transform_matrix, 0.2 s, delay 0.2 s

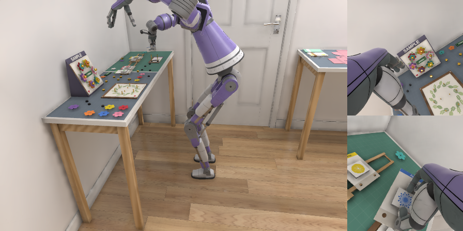R 457 -399 883, 0 0 -100, 27 -96 0, 22, tips 17 21 106, 17 72 107, 7 45 63, -11 42 56. L 398 325 1180, 0 0 -100, -100 0 0, 96, tips 15 12 123, 21 -106 124, 4 -106 125, -13 -107 122. Base. Camera -70 1551 1346, 17 -86 -48, -99 -16 -5
right matrix: 0.962 0.275 0.004 0.457 0.275 -0.962 0.004 -0.399 0.005 -0.003 -1.000 0.883; gripper: 0.022; thumb: 0.017 0.021 0.106; index: 0.017 0.072 0.107; middle: 0.007 0.045 0.063; ring: -0.011 0.042 0.056
left matrix: -0.001 -1.000 -0.001 0.398 -1.000 0.001 0.001 0.325 -0.001 0.001 -1.000 1.180; gripper: 0.096; thumb: 0.015 0.012 0.123; index: 0.021 -0.106 0.124; middle: 0.004 -0.106 0.125; ring: -0.013 -0.107 0.122
base: 0.000 0.000 0.000

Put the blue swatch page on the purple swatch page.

right matrix: 1.000 0.011 -0.008 0.421 0.011 -1.000 0.006 -0.371 -0.008 -0.006 -1.000 0.878; gripper: 0.007; thumb: 0.017 0.027 0.105; index: 0.018 0.066 0.106; middle: 0.007 0.045 0.062; ring: -0.011 0.043 0.056
left matrix: -0.001 -1.000 -0.001 0.398 -1.000 0.001 0.000 0.325 0.000 0.001 -1.000 1.180
